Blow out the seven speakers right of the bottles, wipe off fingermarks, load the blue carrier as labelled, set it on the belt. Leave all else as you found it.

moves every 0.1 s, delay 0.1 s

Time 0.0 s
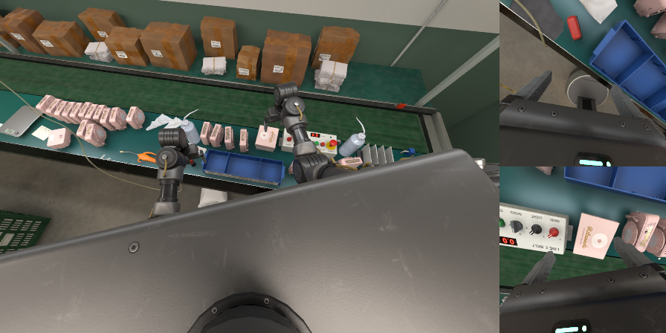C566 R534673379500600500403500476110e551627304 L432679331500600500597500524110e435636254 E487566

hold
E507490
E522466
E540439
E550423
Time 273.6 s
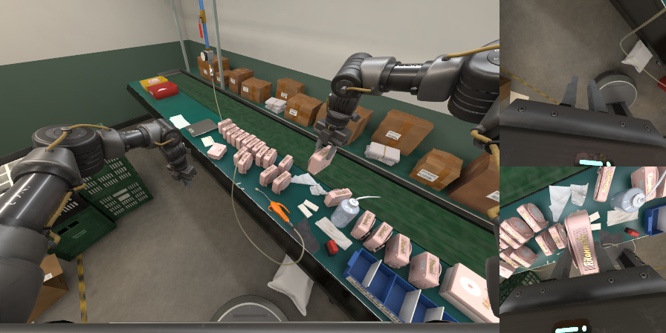C546 R570608372500600500560500420041e599523319 L428656369500600500593500463020e400561321 E500546

L500499499 B500500428
L501499500 B500500423
R501499500 B499500421
B499500422
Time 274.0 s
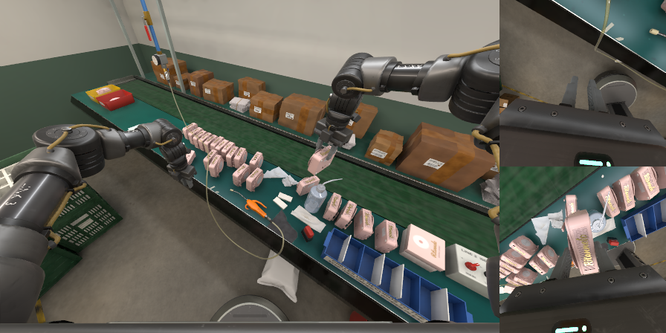C546 R571608372500600500560500420041e600523320 L428655370500600500593500463020e400561322 E500546

B499500421
B499500425
R500499499 B498500431
B499499437
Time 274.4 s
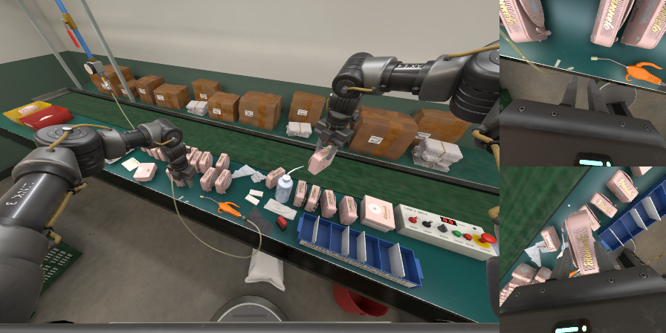C546 R571608372500600500560500420041e599522319 L428655370500600500593500463020e400561322 E500546

B499499445
R499499500 L499500499 B499499455
R498499500 B499499466
L498500499 B499499476
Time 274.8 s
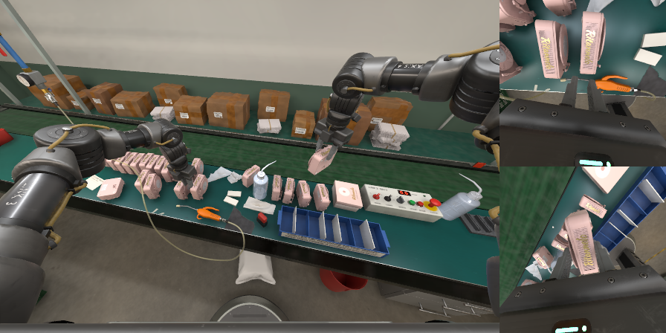C546 R571608372500600500560500420041e599523319 L428655370500600500593500463020e399561321 E500546

R497499500 B499499488
L497500499
hold
R499499500
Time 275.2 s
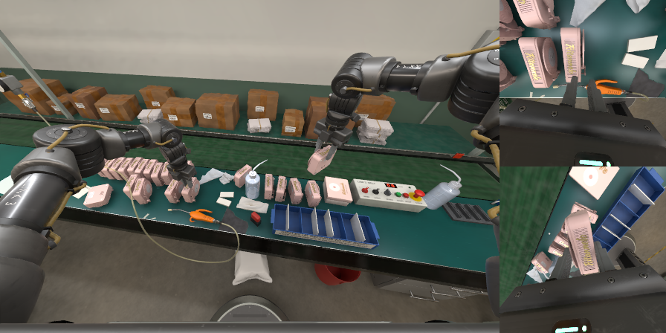C546 R570608372500600500561500420041e599523320 L427655370500600500593500463020e399561321 E500546

hold
hold
hold
hold
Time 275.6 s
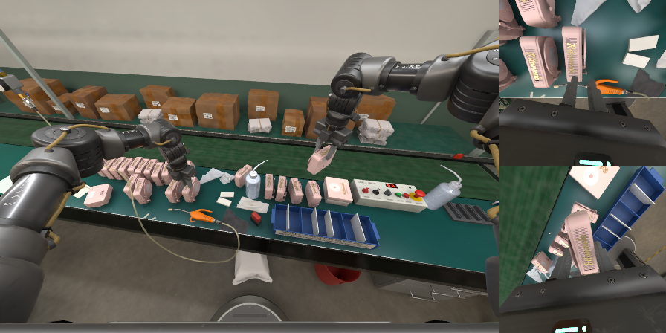C546 R570608372500600500561500420041e599523320 L427655369500600501593500463020e399561321 E500546

hold
R501500498500502500500 B500500500
R504502496500505500500
R508504493500510500500
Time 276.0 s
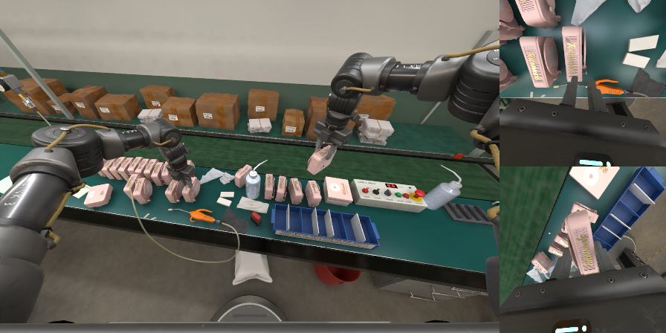C546 R570608372500600500560500420041e599523320 L427655369500600500593500463020e399561321 E500546

R511506491500514500500
R514507489500517500500
R515508487500519500500
R515508487500520500500
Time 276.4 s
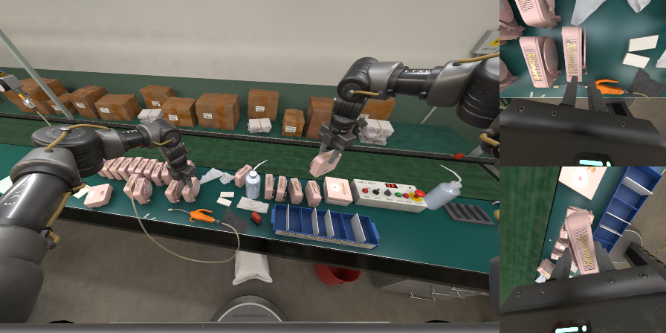C546 R574611369500600500545500410041e605525318 L427655369500600500593500463020e399561321 E500546

R515508487500520500500e517501491
R515508488500519500500e515499491
R514507488500519500500e515500491
R514507488500520500500e516506492
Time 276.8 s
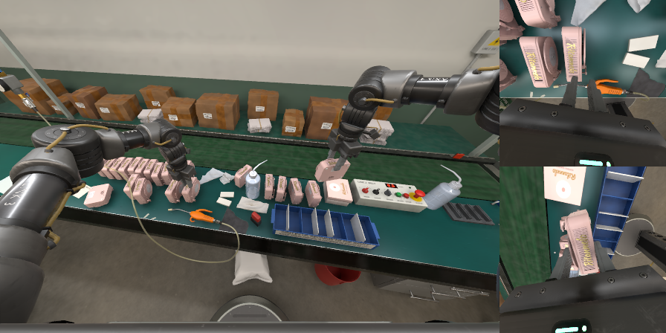C546 R580614364500600500518500402041e612526314 L427655369500600500593500463020e399561321 E500546

R514507488500520500500e516505491
R514508488500520500500
R514507489500520500500
R513507489499519500500
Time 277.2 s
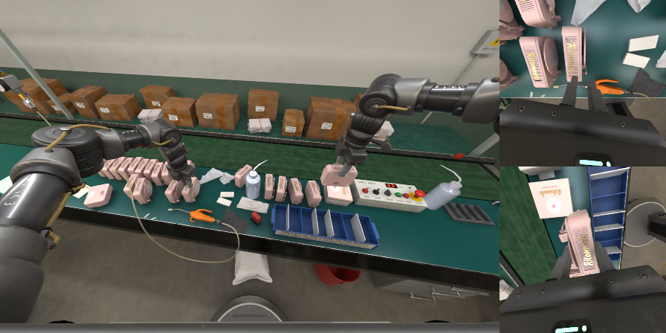C546 R586618359500600500490500401041e619528311 L427655369500600500593500463020e399561321 E500546

R513507489499519500500
R512507489500520500500
R513507489500520500500
R515508487500520500500
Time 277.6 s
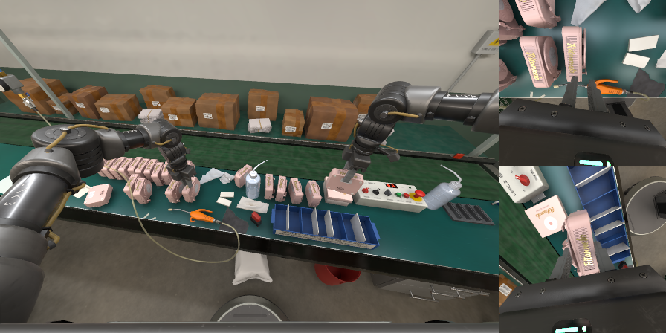C546 R592621355500600500463500407041e624532308 L427655369500600500593500463020e399561321 E500546

R517509485500519500500
R519510484500519500500
R519511484500520500500
R519511484500520500500
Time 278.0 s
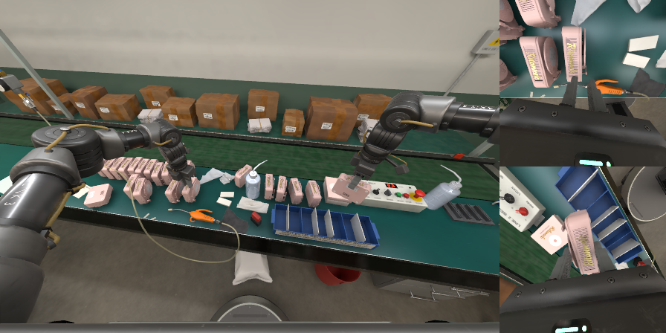C546 R599625349500600500439500421041e631536303 L427655369500600500593500463020e399561321 E500546

R519511484500520500500e516507484
R518510485500520500500e515505484
R517509486500519500500
R516509486500519500500
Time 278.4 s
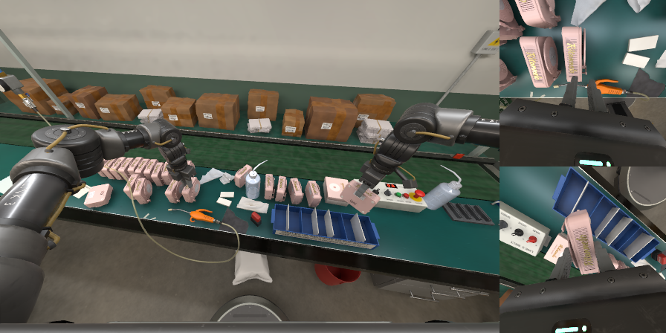C546 R606630343500600500419500442041e638539296 L427656369500600501593500463020e399561321 E500546

R516509486500519500500
R516508486500520500500
R516508487500520500500
R515508487500520500500
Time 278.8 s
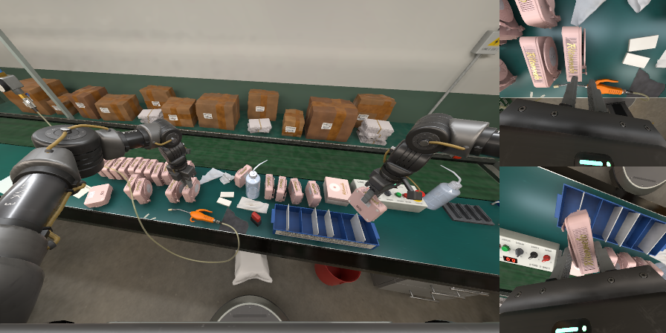C546 R613633338500600500406500466041e643542290 L427656369500600500593500463020e399561321 E500546

R514508488500519500500
R513508489500519500500
R512508490500519500500
R510507491500518500500
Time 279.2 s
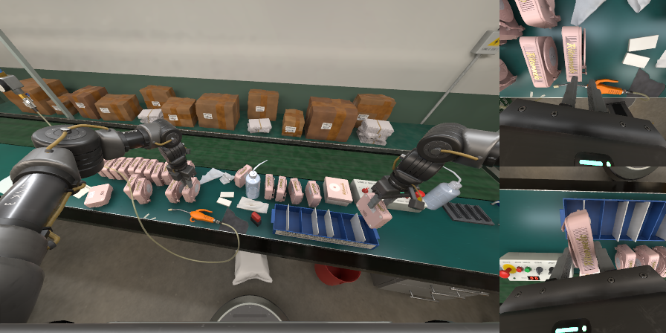C546 R619637333500600500400500493041e647546284 L427656369500600501593500463020e399561321 E500546

R509507492500515500500e505502491
R508509492500509500500e503501494
R507509494e503502495
R505506496500501500500e502504496
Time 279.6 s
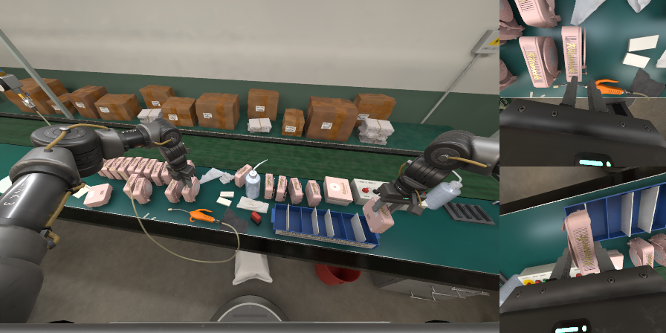C546 R623640330500600500401500514041e649547281 L427655369500600500593500463020e399561321 E500546

R502503498e501502498
hold
hold
hold
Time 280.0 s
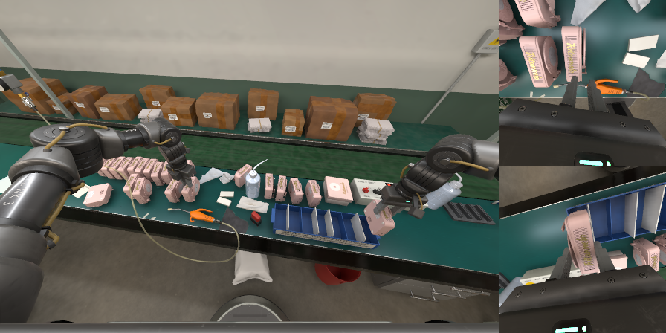C546 R624642329500600500401499515041e650547280 L427655369500600501593500463020e399561321 E500546

hold
R500505500
R500513499
R500524499
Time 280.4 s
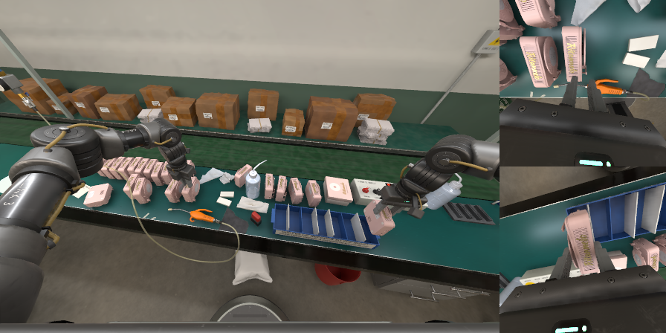C546 R624642329500600500401500515041e650547280 L427655369500600501593500463020e399561321 E500546

R499532499
R500537500
R500538500
R500532500
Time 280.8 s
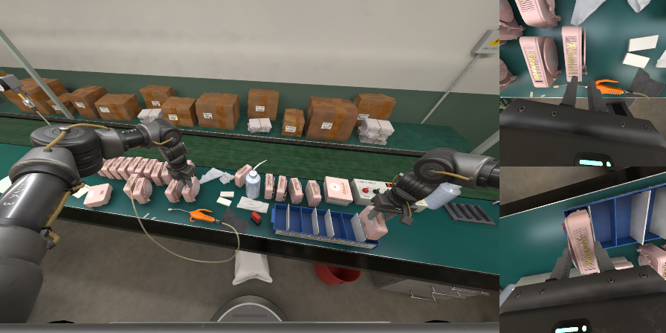C546 R624654329500600500401500515041e648553283 L427655369500600501593500463020e399561321 E500546

R500523500
R500515499
R499510499
R499505500
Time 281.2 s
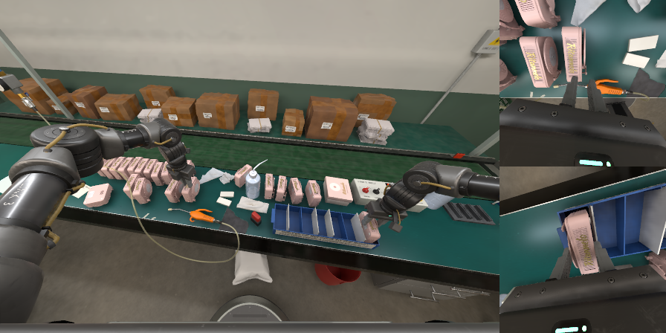C546 R624665329500600500401500515041e647559285 L427655369500600501593500463020e399561321 E500546

R500502500500500500510
R500500500500500500509
hold
hold
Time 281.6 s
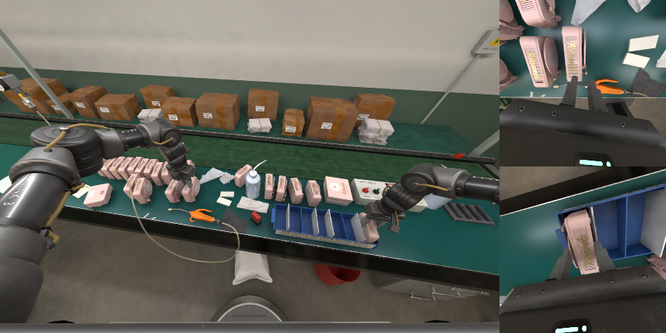C546 R624667329500600500401500515048e646559286 L427655370500600501593500463020e399561321 E500546

hold
hold
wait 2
R500494500e500495501
R499487500e501490499
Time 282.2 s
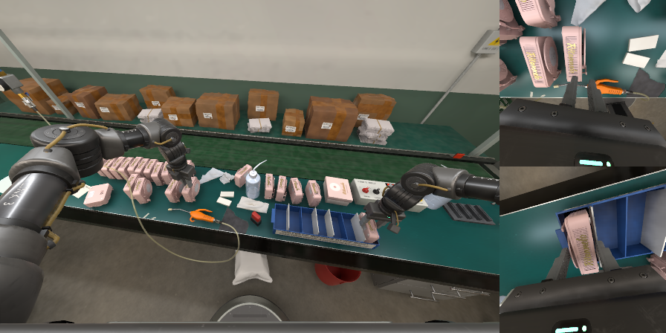C546 R624667329500600500401500515050e646559286 L427655369500600501593500463020e399561321 E500546

R497479502500499500500
R495477503500496500506
R493483505500491500500
R491490507500485500500
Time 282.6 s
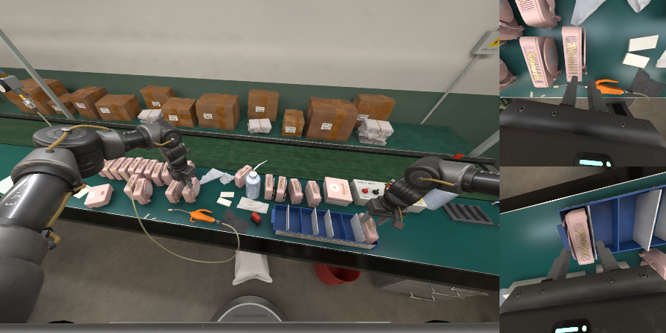C546 R623660330500600500401500511050e647556285 L427656370500600501593500463020e399562322 E500546

R489496508500482500500
R488498509500481500500
R488499509500480500500
R487500510500480500500
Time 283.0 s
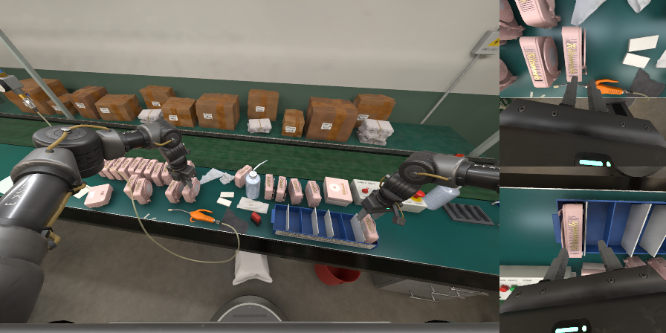C546 R618658333500600500401500486056e645555288 L427656369500600501593500463020e399562321 E500546

R487500510500480500500
R486500510500480500500e489495516
R486500510500480500500
R486500511500481500500
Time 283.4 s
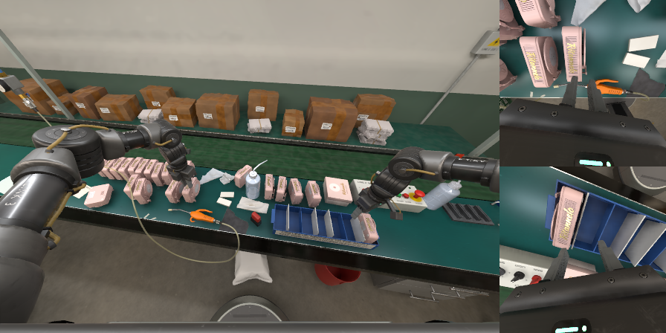C546 R613658337499600500409500458056e641554294 L427656369500600501593500463020e399561321 E500546

R487499511500481500500e491505510
R487500510500480500500e492507509
R487500510500480500500
R487500510500481500500
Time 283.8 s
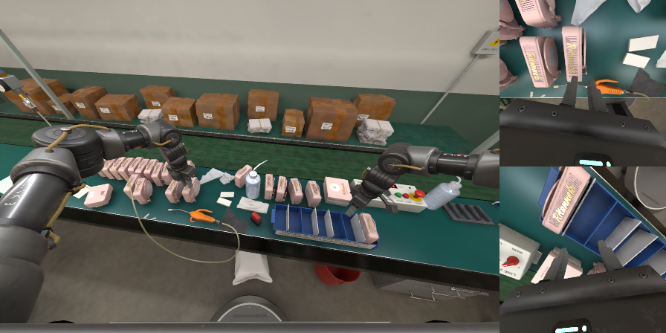C546 R607658341499600500424499435056e637555299 L427656369500600501593500463020e399561321 E500546

R486499510501480500500
R486500510501480500500
R486500510500480500500
R487500510500481500500
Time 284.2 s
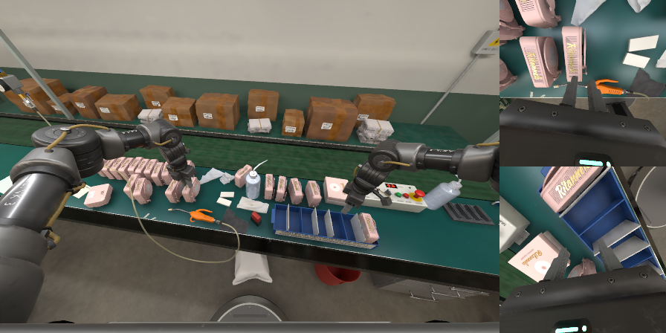C546 R602658345500600500445500416056e633554303 L427655369500600501593500463020e399561321 E500546

R487500510500481500500
R486499510500480500500e486495514
R486499510500480500500
R486499510500480500500
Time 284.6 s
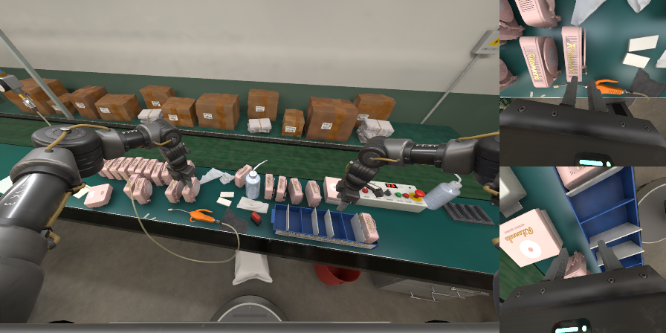C546 R596658349500600500470500404056e627554308 L427655369500600501593500463020e399561321 E500546

R486500510501480500500
R486500511501480500500
R487500510500481500500
R487499510500481500500
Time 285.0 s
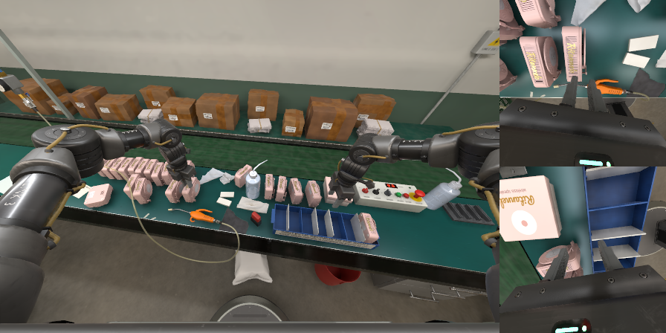C546 R591658354500600500498500400056e622553313 L427655369500600501593500463020e399561321 E500546

R486500510500480500500
R487500510500480500500e487503508
R487500510500480500500e488505508
R487500510500480500500e486501509
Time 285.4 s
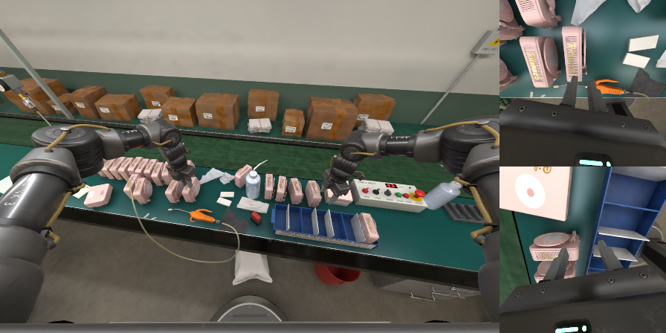C546 R586658358500600500526500403056e616552317 L427655369500600501593500463020e399561321 E500546

R486500510500481500500
R486500510500481500500
R486499511501481500500
R487499510501480500500
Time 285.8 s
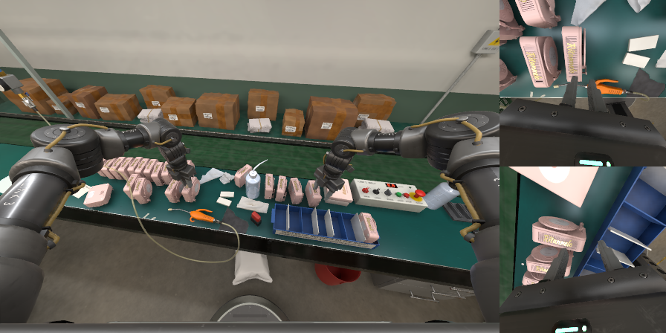C546 R580657362500600499551500414056e609552320 L427655369500600501593500463020e399561321 E500546

R487499510500480500500e485503506
R487500510500480500500e486505507
R486501510500481500500
R487500510500480500500
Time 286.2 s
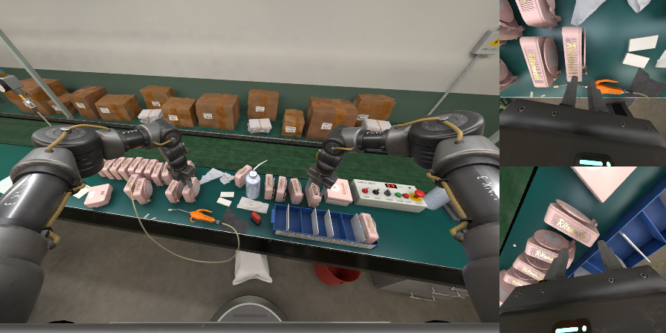C546 R574658366500600500573500432056e603554323 L427656370500600501593500463020e399562321 E500546

R486499510500480500500
R486499510501480500500e487505506
R486500510501481500500
R487501509500481500500
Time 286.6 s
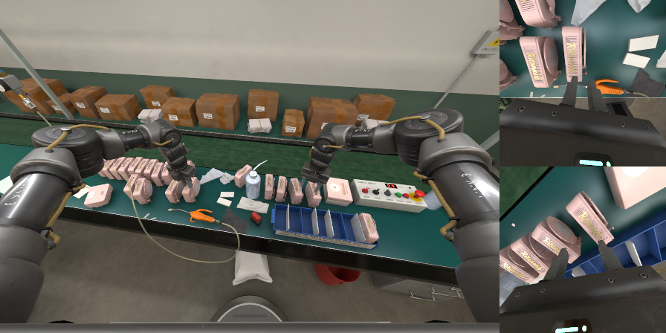C546 R569657370500600500589500455056e597554326 L427655369500600501593500463020e399561321 E500546

R488499510500480500500
R488500509500480500500e485504503
R489500508500480500500e486504503
R491500507500481500500e487503504
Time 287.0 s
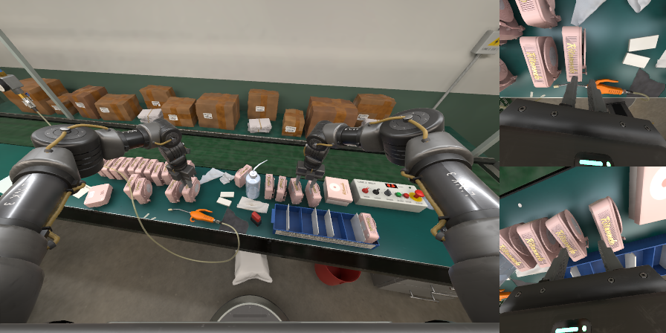C546 R564658374500600500598500482056e590555327 L427655369500600501593500463020e399561321 E500546

R492500507500482500500e488503502
R493500506500484500500e490505502
R492501506500490500500e489506502
R490502506501496500500
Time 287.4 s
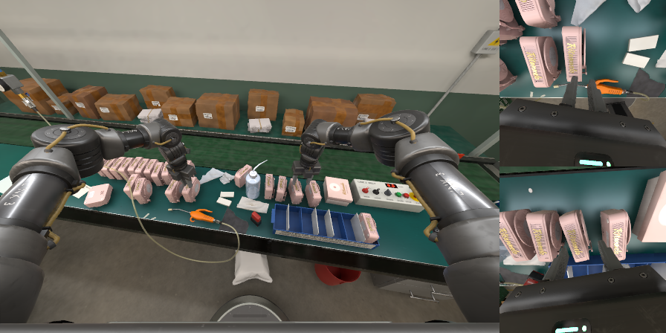C546 R560658376500600500600500506056e585557329 L427655369500600501593500463020e399561321 E500546

R493501504
R497500502
R500499501500500500500
hold
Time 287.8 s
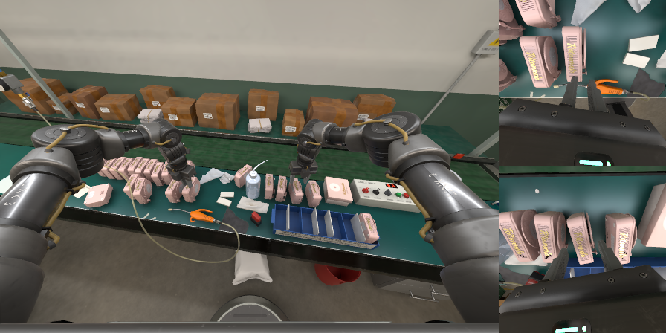C546 R558658378500600500600500507056e582558329 L427655369500600500593500463020e399561321 E500546

hold
R500506500
R501512500
R501517499
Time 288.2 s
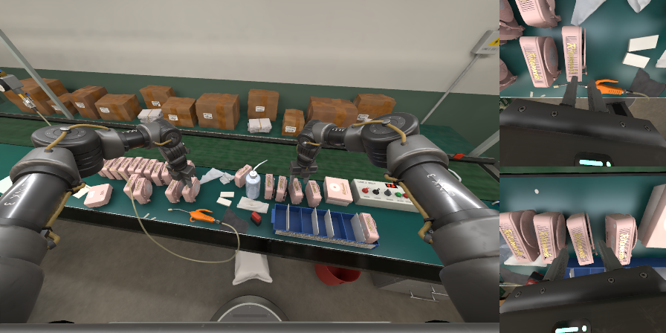C546 R558659378500600500600500508056e582558329 L427655369500600501593500463020e399561321 E500546

R501519500
R500518500
R500515500
R499508500
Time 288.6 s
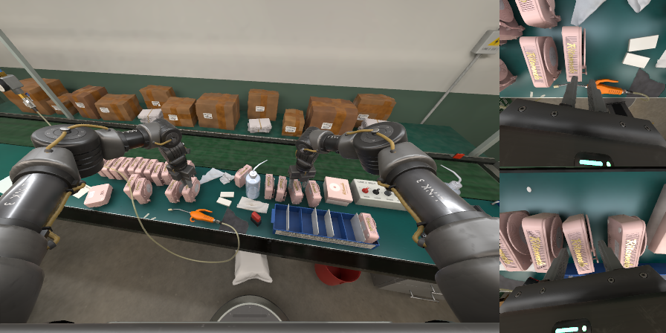C546 R558667378500600500600500507056e579564329 L427655369500600501593500463020e399561321 E500546

hold
hold
R501500499500500500494
hold
R500500500
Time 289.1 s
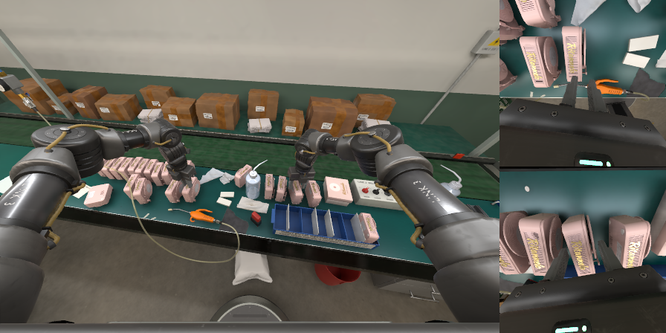C546 R558668378500600500600500507056e579566329 L427655369500600501593500463020e399561321 E500546

R499500500500500500494
hold
R500500500500500500494
hold
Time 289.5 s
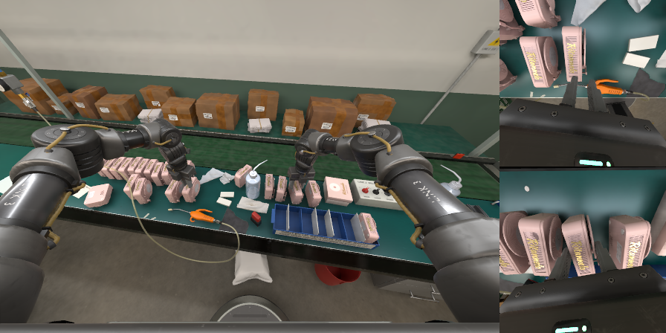C546 R558668378500600500600500507044e579566329 L427655369500600501593500463020e399561321 E500546

R500499500500500500494
hold
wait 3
R500494500
R500486500
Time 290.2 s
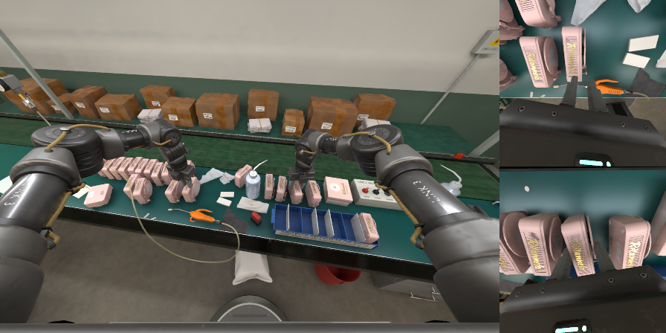C546 R558668378500600500600500507041e578566329 L427655369500600500593500463020e399561321 E500546

R500473500
R500461499
R501451498
R502450494
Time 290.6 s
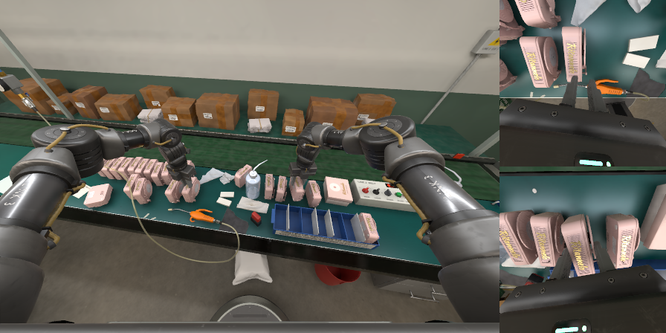C546 R558659378500600500600500507041e582558329 L427655369500600500593500463020e399561321 E500546

R502456484500502500500
R504468471499505500500
R507482458499507500500
R508493450499508500500e540490485
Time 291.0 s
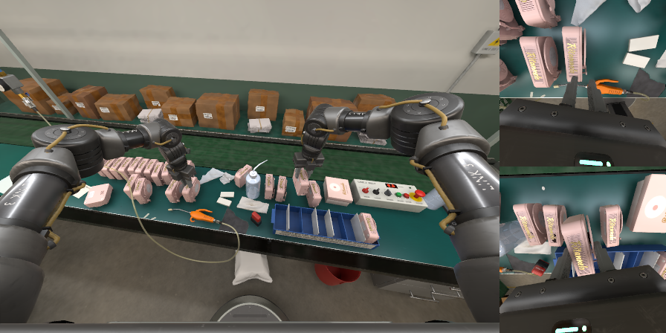C546 R559641372500600500600500504041e592546327 L427655369500600500593500463020e399561321 E500546

R509499445500509500500e538495484
R508500445500509501500e536498483
R507501449499508501500e529501485
R506503455499508500500
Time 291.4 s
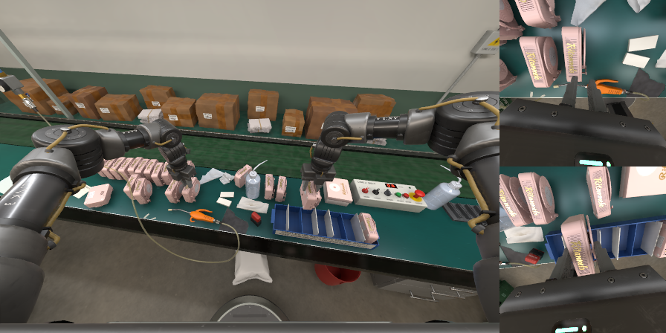C546 R563640351500600501600500493041e608543320 L427655369500600500593500463020e399561321 E500546

R504505468
R502506482
R501504493
hold
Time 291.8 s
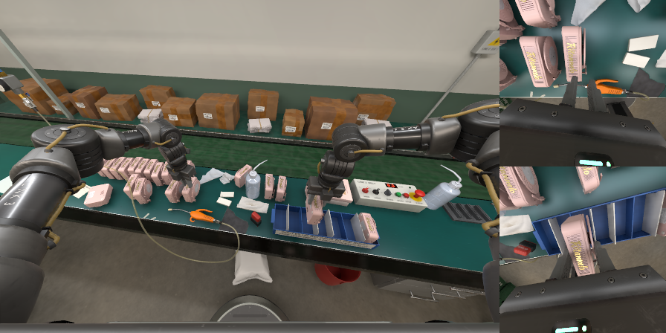C546 R565641338500600500599500486041e614544317 L427655370500600501593500463020e399561321 E500546

R500500499
hold
hold
hold
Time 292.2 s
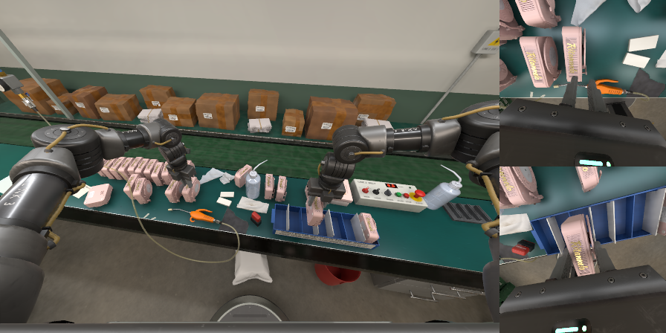C546 R565642337500600500599500486041e615545317 L427655369500600501593500463020e399561321 E500546

hold
R500500500
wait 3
R500506500
R500514500
R501524500
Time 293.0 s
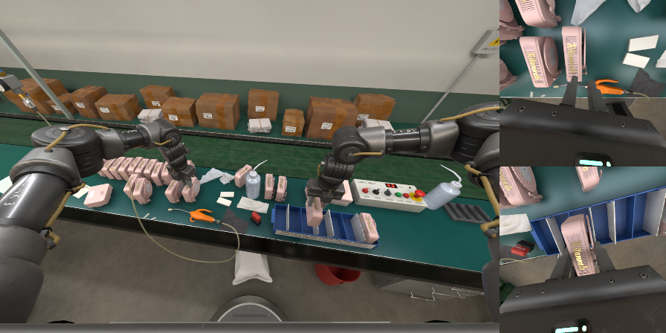C546 R565644337500600500599500486041e615545317 L427655369500600501593500463020e399561321 E500546

R501531501
R501538499
R500539500
R500532500
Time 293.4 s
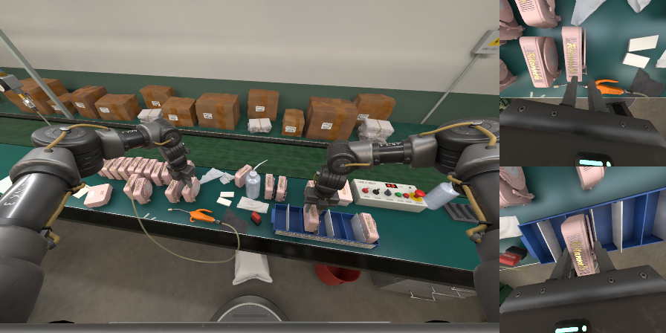C546 R565657337500600500599500486041e613554318 L427655369500600501593500463020e399561321 E500546

R499523500e494515502
R499514500e497507501
R500510499e497506501
R500506499e499505500
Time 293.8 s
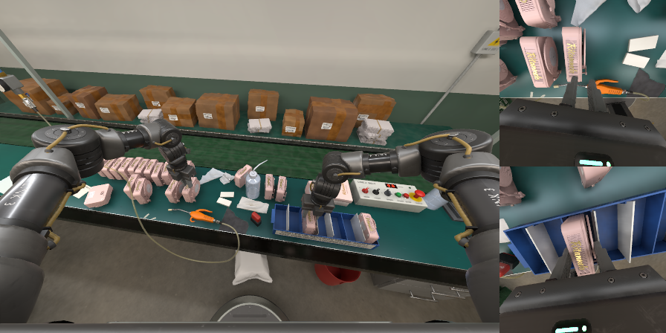C546 R565667337500600500599500486041e611561319 L427655369500600501593500463020e399561321 E500546

R500502500500500500510e500501500
R500501500500500500509
hold
hold
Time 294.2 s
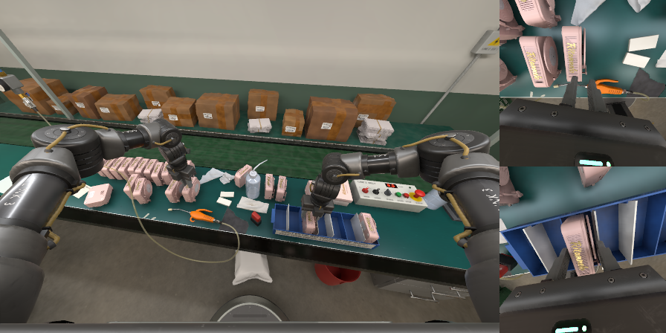C546 R565667337500600500599500486050e611562319 L427655369500600501593500463020e399561321 E500546

hold
hold
hold
R500493500
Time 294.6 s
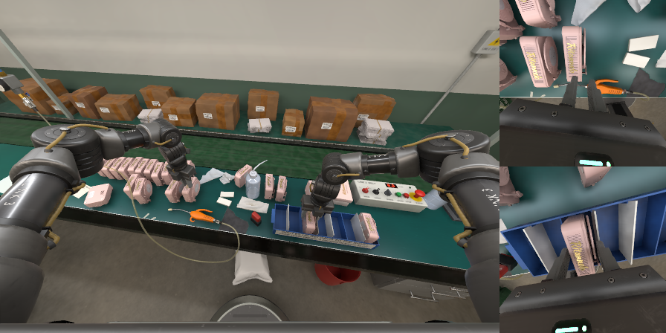C546 R565667337500600500599500486050e611562319 L427655369500600501593500463020e399561321 E500546

R500486501
R498478505
R494476511500501500506
R486481524500502500500
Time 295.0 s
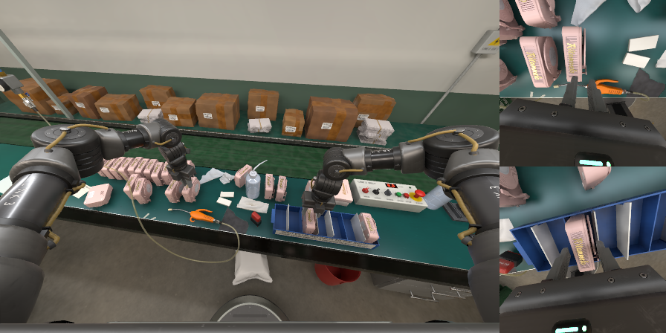C546 R564661339500600500599500486050e611559319 L427655369500600501593500463020e399561321 E500546

R479492537
R474498547500502500500
R472500550500502500500
R472499551500503500500e448502518
